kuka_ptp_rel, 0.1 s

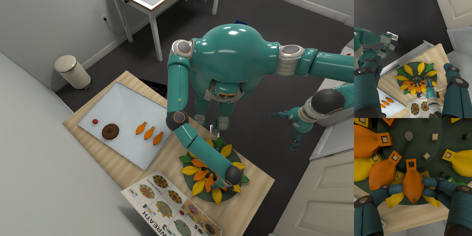R joints 103 22 -87 60 -88 73 115, 569 26 807, 4 3 -100, -56 83 0, 36, tips 0 -28 130, 12 25 130, -12 25 131. L joints 120 86 -75 128 -63 93 90, 359 223 1059, 0 1 -100, 93 36 0, 126, tips 0 75 145, 12 -74 147, -12 -74 147. Torso joints 438. Base. Camera 651 -150 1711, -42 -10 -90, -13 99 -5

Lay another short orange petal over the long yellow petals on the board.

R: PTP_REL {A1 -0.12, A2 0.00, A3 -0.03, A4 -0.13, A5 -0.03, A6 -0.09, A7 -0.15}
R: GRIP(21.0)
